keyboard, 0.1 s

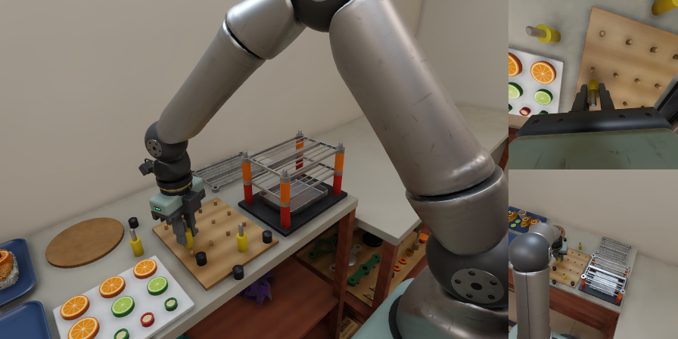R -172 427 511, 0 100 0, 50 0 87, 21. Base. Camera 471, -3 47 88, 100 5 0

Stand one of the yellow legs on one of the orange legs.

> d1 r15 x20
